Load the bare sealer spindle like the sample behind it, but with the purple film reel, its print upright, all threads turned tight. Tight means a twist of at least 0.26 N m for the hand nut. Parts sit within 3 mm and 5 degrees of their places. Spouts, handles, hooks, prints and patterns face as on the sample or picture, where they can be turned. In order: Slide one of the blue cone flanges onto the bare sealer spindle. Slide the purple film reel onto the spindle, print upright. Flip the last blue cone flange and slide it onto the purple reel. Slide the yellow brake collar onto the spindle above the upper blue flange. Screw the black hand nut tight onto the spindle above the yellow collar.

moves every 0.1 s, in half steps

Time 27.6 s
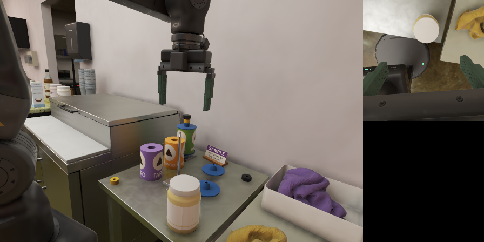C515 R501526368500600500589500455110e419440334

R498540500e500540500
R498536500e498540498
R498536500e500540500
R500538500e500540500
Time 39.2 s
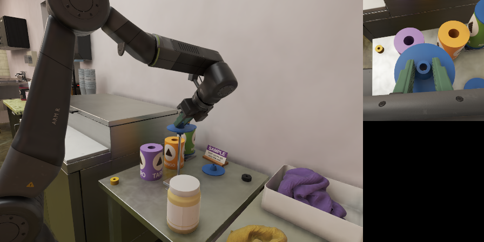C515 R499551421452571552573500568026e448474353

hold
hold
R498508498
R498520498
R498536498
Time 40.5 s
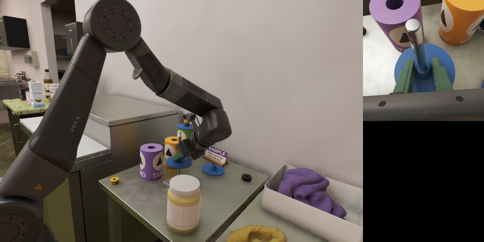C515 R498586421452571552573500568026e462483362

R500566498
R498552498
R498536498
R498520500
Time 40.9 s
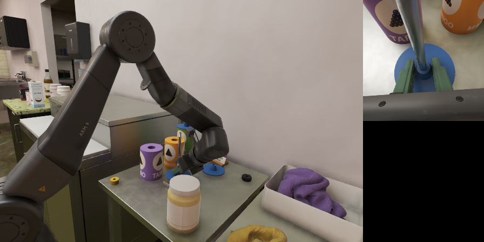C515 R499598421452571552573500568026e468487365

R498508500500500498536
R498502498
hold
hold
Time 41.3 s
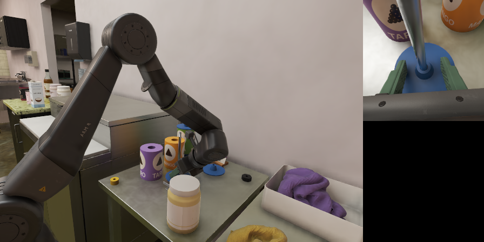C515 R499600420452571552573499568061e468488366

hold
hold
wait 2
R503488495
R509476488
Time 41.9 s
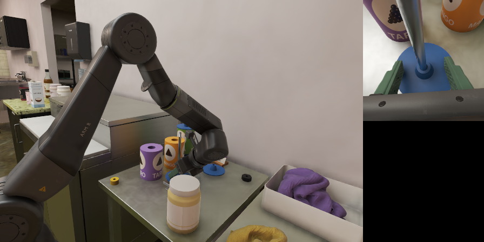C515 R499599420452571552573499568062e468488365

R519458475498502498500
R525442468493504497500
R529424465489506496500
R528414463482508494500
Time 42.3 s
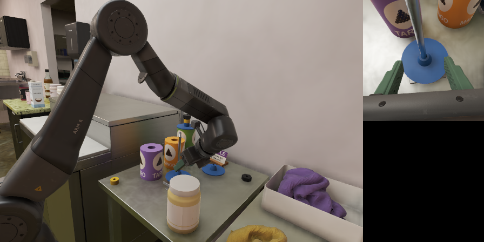C515 R505587414455574549575501566062e463483359

R520406469480510492500
R507404478480512492540
R492404492477512491540
R479406505477512491540
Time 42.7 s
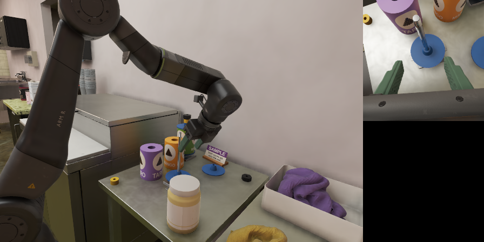C515 R507566409464584540581507559062e450475353

R463414517479512490540
R451426528479512490540
R438442541479514490521
R429458549479514490500
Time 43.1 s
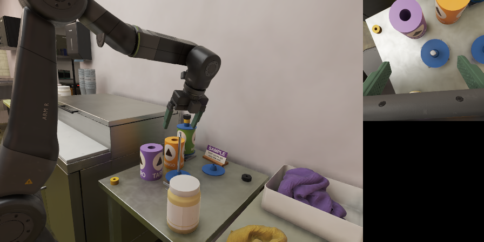C515 R497550415474592529587509549102e436471350

R426480552481514490500
R426502554481514488500
R432528552481514488500
R439550547483514488500
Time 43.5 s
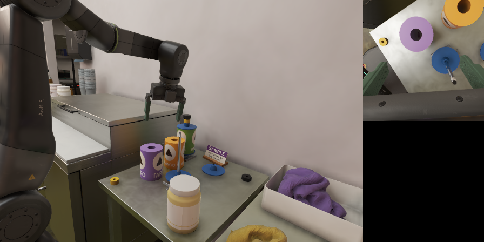C515 R481550427485598516592507538110e428470351

R451570536483514488500
R463582525483514488500
R477584516485514489500
R488574509490512490500
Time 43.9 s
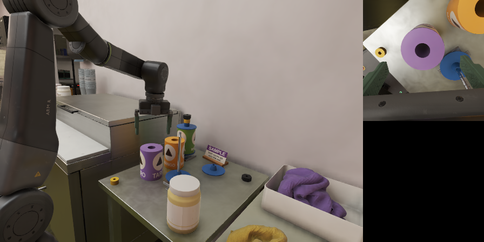C515 R473567433496600504596503527110e427472360

R493554504492508492500
R496532499495504495500
R500514498
hold
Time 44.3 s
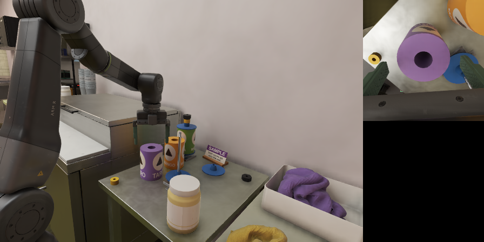C515 R472575434500600500597500523110e428473365

hold
hold
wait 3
R502500498
hold
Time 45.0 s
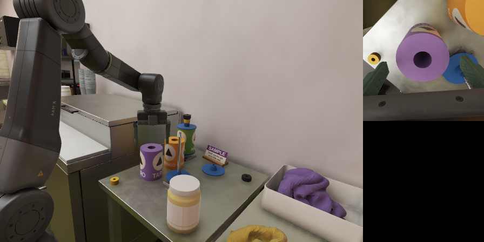C515 R472576434500600500597500523110e428473365

hold
hold
R498504498
R498510498
R498520498
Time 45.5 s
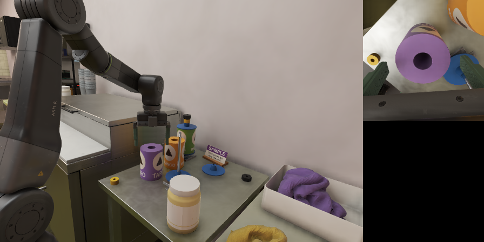C515 R472577434500600500597500523110e428473365

R498526498
R500528498500502500500
R500526498
R500520498
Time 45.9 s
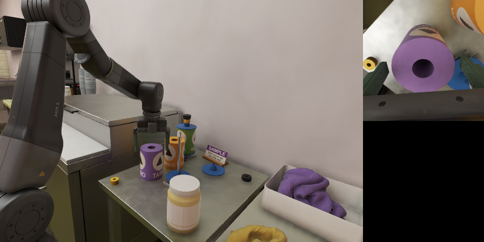C515 R472584433500600500598500522110e429475368

R498512498
hold
hold
R500498500500500500466
hold
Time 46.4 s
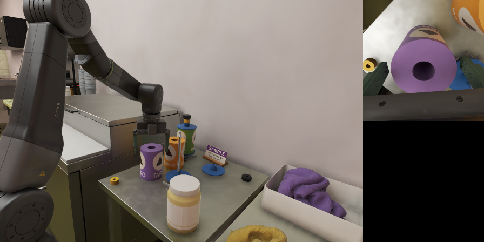C515 R472585434500600500598500522110e429475369

hold
hold
hold
hold
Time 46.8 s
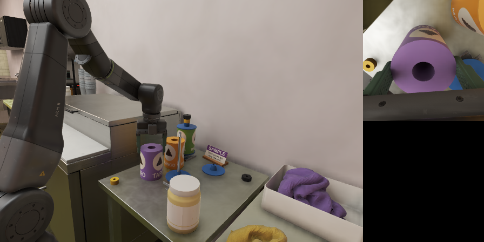C515 R472585434500600500598500522087e429475369

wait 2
R500490498500504500500
R502482498500510500500
R502464498502518500500
R502448498502524500500
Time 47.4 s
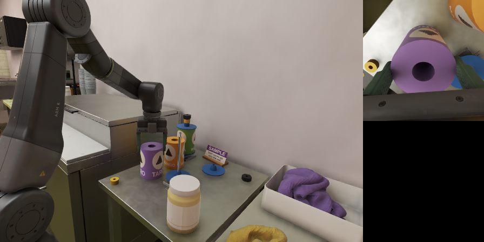C515 R472582434500600500599500514088e429474367

R502430498500530500500
R503426497500534500500
R505428497502536498500
R505430495500536498500
